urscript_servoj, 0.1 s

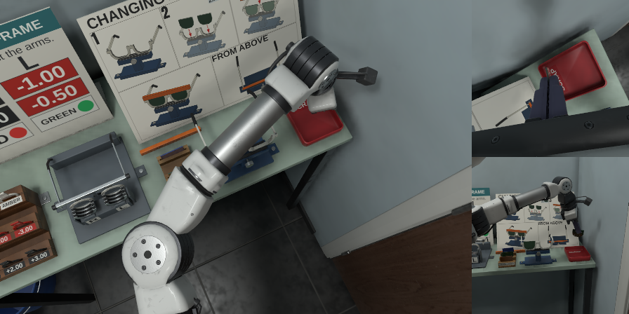R joints -3 96 77 67 90 80 36, 825 -392 127, 19 -36 -91, -96 13 -26, 1. Torso joints 571. Camera 505 -102 880, 30 -10 -95, -31 -95 1
servoj([-0.0570, 1.6842, 1.3414, 1.1616, 1.5746, 1.4049, 0.6354])
rq_move(253)
set_torso([0.571])

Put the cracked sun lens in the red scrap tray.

servoj([-0.0466, 1.6553, 1.3426, 1.1646, 1.6095, 1.3883, 0.6291])
rq_move(255)
set_torso([0.567])
